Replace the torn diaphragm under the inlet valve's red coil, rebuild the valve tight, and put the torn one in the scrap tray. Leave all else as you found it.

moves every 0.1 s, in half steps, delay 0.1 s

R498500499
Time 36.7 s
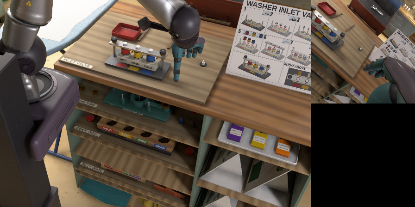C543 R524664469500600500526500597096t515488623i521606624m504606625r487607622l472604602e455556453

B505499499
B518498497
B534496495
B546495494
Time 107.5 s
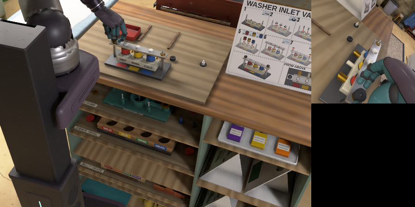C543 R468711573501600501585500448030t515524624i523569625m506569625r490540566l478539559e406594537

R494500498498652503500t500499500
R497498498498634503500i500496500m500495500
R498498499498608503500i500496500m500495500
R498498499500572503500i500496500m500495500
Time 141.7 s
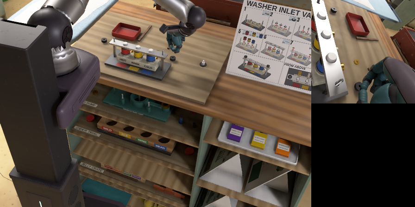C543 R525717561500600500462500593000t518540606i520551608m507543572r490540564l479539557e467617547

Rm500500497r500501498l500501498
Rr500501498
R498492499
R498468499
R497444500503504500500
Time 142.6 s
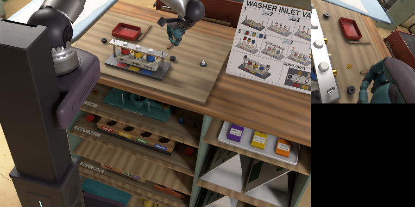C543 R525707564503600508470493595000t518540606i520551608m507544568r490541561l478540555e462607545

R480474537548552493500i500498499e469464495
R480484537551552495500
R480490537552552496500
R481494536553552499500
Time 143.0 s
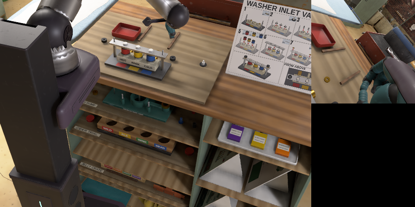C543 R522702571512594531496469595000t517539606i519551608m507544568r490541561l478540555e458602544

R484496535555550503500
R485496534554546505500
R487498528545538506500
R490498520535528506500
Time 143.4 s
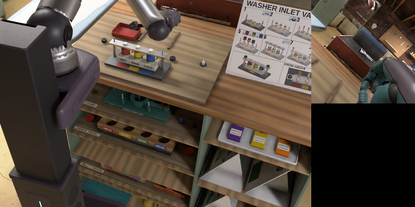C543 R519701577520584551518446582000t517539606i519551608m507544568r490541561l478540555e458603545

R495498511522518504500
hold
hold
hold
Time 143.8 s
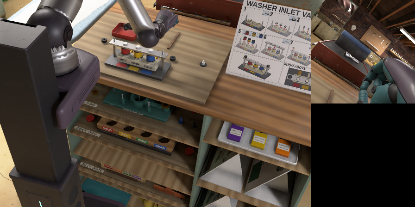C543 R519701580525576560529435570000t517539606i519551608m507544568r490541561l478540555e459605545

hold
hold
B497500500
B488500500
R498498496 B475500500
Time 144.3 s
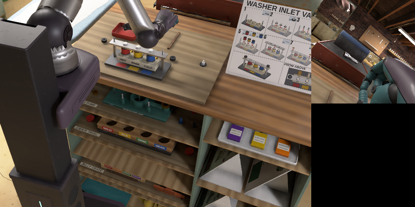C543 R518701580525576560529435570000t517539606i519551608m507544568r490541561l478540555e459605543

B463500499
B453500499
B445500499
B439500500
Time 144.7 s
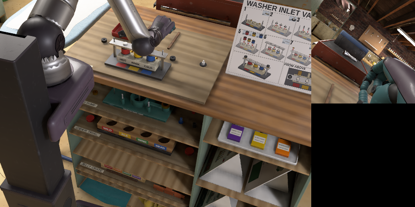C543 R514701566526576560530435570000t517539606i519551608m507544568r490541561l478540555e455604531

B436500499
B435500499
B437500499
B442500500
